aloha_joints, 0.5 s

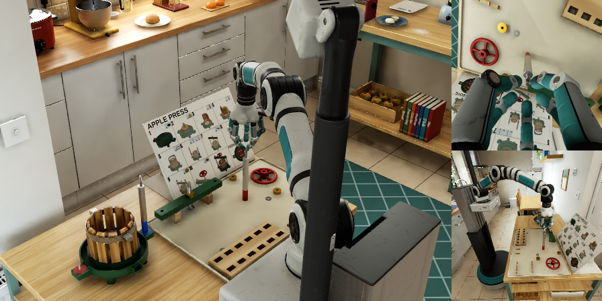R joints 34 58 52 0 69 -90, 653 -406 244, 0 0 -100, 57 82 0, 31, tips 0 -25 147, 22 -7 146, 13 18 147, -13 18 146, -22 -7 146. Torso joints 864. Base. Camera -493 864 1251, 60 -61 -52, -72 -70 0
[0.602, 1.019, 0.908, 0.000, 1.205, -1.567, 0.20, 0.000, -0.025, 0.147, 0.022, -0.007, 0.146, 0.013, 0.018, 0.147, -0.013, 0.018, 0.146, -0.022, -0.007, 0.146, 0.864, 0.000, 0.000, 0.000]

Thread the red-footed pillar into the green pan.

[0.601, 1.041, 0.889, -0.002, 1.211, -1.566, 0.20, 0.000, -0.024, 0.147, 0.023, -0.007, 0.146, 0.014, 0.019, 0.146, -0.014, 0.019, 0.146, -0.023, -0.007, 0.146, 0.864, 0.000, 0.000, 0.000]
